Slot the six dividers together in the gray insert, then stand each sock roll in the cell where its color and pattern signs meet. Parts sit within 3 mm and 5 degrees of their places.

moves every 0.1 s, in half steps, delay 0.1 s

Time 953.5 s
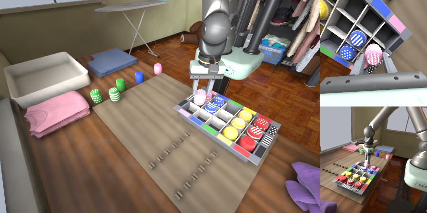C543 R540592359500600500400500504041e541468424

R500540500
R500526500
R500512500
hold
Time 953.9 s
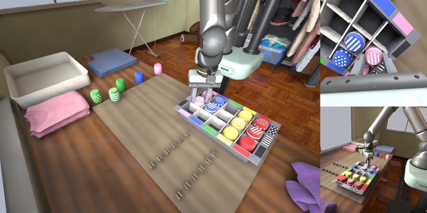C543 R540600359500600500400500504041e539472418

hold
R500500500500500500514
hold
hold
hold
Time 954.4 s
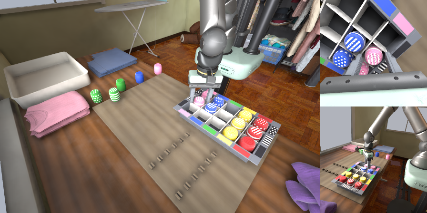C543 R540600359500600500400500504055e539473418

R500488500
R500464500
R483448513
R457448538
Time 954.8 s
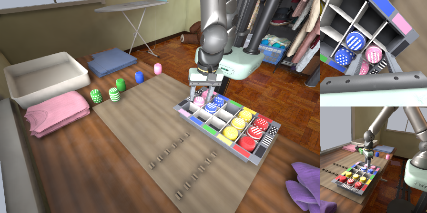C543 R540596359500600500400500504055e540471420

R433462560e492478569
R418484572
R411498577
R410500577
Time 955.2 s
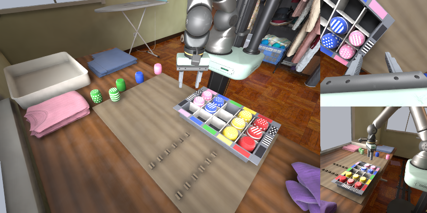C543 R526588371500600500400500504055e539466434

R410500579
R410500579500500500500
R410500577
R410500577e473512553
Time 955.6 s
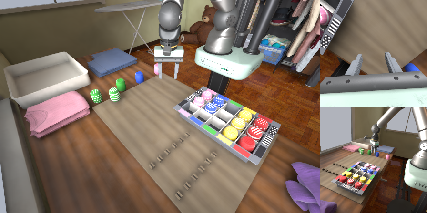C543 R506588388500600500400500504055e535465446

R410500579
R410500579
R414506573
R419514569
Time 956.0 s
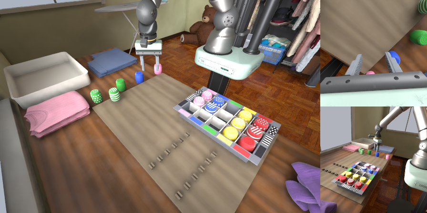C543 R486588406500600500400500504055e529468458

R438524556
R465534532
R485530512
hold
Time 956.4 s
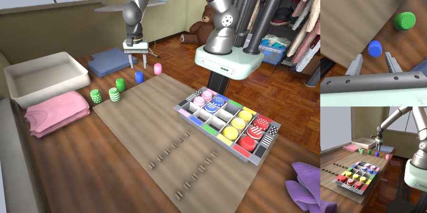C543 R472594418500600500400500504055e521475463

R500502500
hold
hold
R500516500
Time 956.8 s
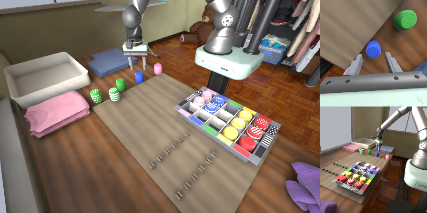C543 R472595418500600500400500504055e521475463

R500532500
R499538498
R502534499
R502520499
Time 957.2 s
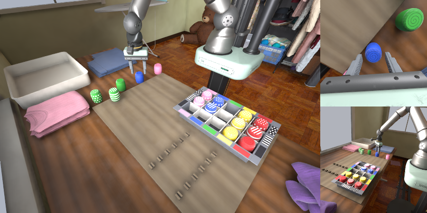C543 R472601418500600500400500504055e518477462

R501506502500500500460
R501500502500500500460
R500500500500500500460
R500500500500500500490
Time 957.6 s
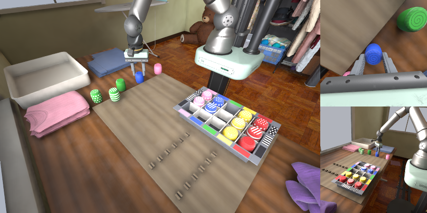C543 R472603418500600500400500504041e517479461

R500496500500500500490
R500476500500500500490
R500450500e523478517
R501420497
R507404491
